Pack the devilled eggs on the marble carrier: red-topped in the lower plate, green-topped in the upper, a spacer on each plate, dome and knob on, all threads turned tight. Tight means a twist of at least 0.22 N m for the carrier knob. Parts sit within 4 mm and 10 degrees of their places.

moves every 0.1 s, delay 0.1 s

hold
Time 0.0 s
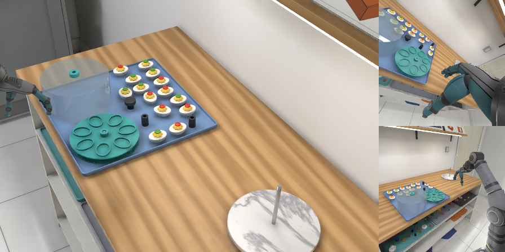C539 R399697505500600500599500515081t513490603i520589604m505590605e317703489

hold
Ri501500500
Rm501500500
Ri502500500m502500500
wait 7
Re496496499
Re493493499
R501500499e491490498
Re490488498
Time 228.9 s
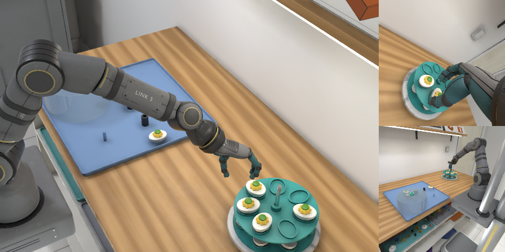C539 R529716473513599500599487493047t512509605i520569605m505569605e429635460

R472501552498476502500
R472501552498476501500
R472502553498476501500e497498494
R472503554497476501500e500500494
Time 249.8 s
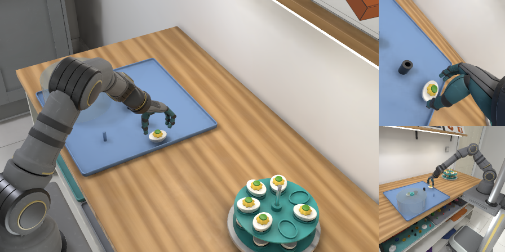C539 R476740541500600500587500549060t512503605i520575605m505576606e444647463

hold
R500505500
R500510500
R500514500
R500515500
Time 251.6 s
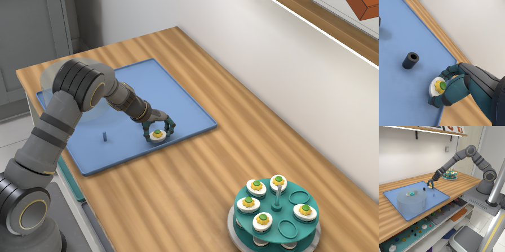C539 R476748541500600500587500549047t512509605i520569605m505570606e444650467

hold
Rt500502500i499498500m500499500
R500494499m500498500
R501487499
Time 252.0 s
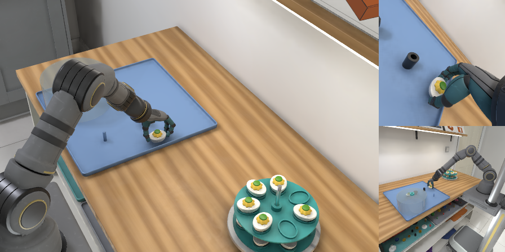C539 R476748541500600500587500549047t512509604i520568605m505569605e444650467

R504475497500501501500t500503500i500498500
R509465493
R521459483
R533459473500500500500m500498500
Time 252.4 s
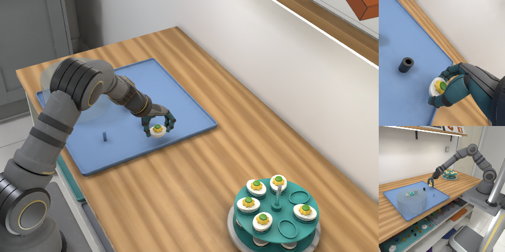C539 R477741541500600500588500548045t512510605i520567605m505568605e444647464

R543463465
R548468461i500498500
R550473459
R552477458
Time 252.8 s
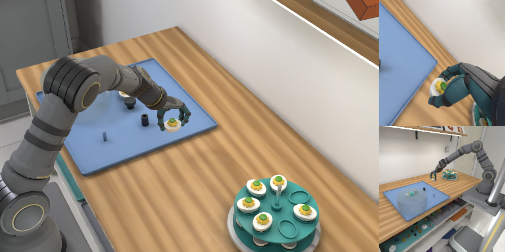C539 R490728531500600500588500548045t512510605i520567605m505567605e445640453

R553480457e513496470
R554482457
R554484457
R554486457
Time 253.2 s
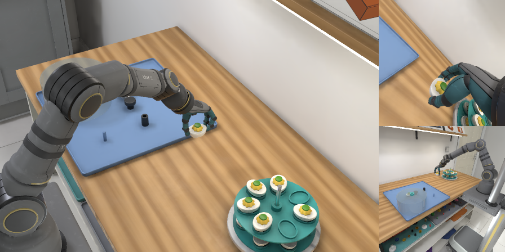C539 R507721517499600500588500548045t512510605i520567605m505567605e448638443

R554489456
R555491455
R555493455
R555494456
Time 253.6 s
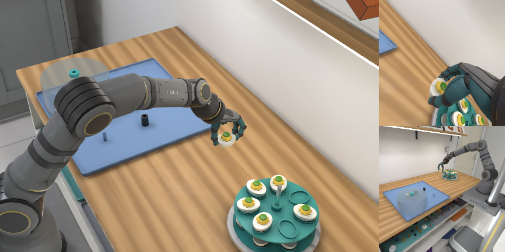C539 R526717502499600500588501548045t512510605i520567605m505567605e454640434

R555496456
R555499455500501499500e527526478
R555503455
R554507456
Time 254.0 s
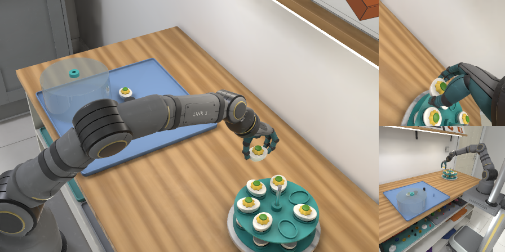C539 R544715487499600500588501548045t512510605i520567605m505567605e463647427

R551513459
R545519464
R533524472
R521525482
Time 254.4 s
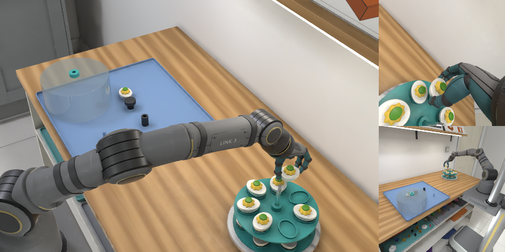C539 R562719473499600500588500547044t512510605i520567605m505567605e472660422

R510518491
hold
hold
hold
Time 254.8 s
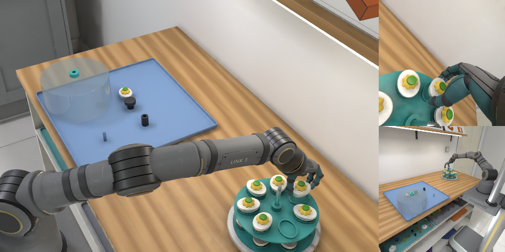C539 R567726469500600500588500547044t512510605i520567605m505567605e475666422

R500500500
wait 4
R500500501
hold
hold
hold
R500502500500499500500
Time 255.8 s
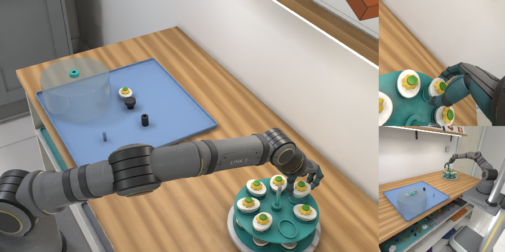C539 R567726469500600500588500547044t512510605i520567605m505567605e475666422

R501506500500498500500
R501509500
R501510500
R500508500
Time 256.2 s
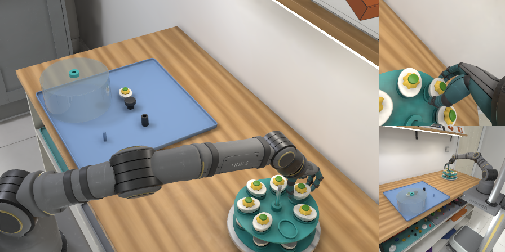C539 R568728469500600500587500549044t512510605i520567605m505567605e476667422

R500507500
R499505500
hold
hold
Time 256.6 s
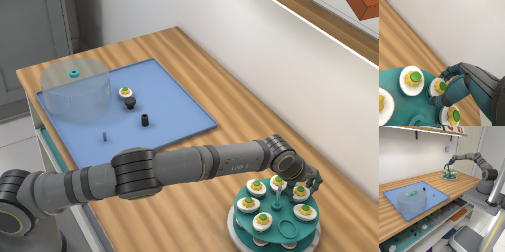C539 R568731469500600500587500549044t512510605i520567605m505567605e476668422

hold
hold
hold
hold
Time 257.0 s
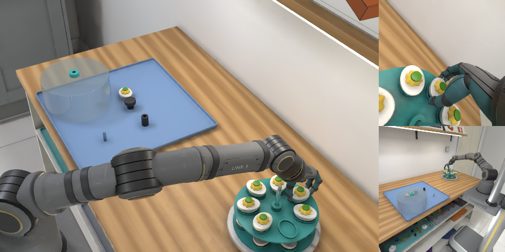C539 R568731469500600500587500549044t512510605i520567605m505567605e476668422

hold
Ri500499500
Rt500499500i500502500m500502500
Rt500495500i500507500m500507500
Rt500493500i500509500m500508500
